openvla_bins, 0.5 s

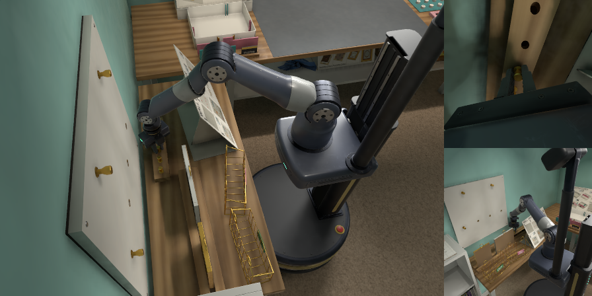R -259 2 1339, 0 58 82, 75 -54 39, 17. Base. Camera 1136, 0 -58 -81

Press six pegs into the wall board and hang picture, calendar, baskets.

128 121 118 128 128 128 0 128 128 128
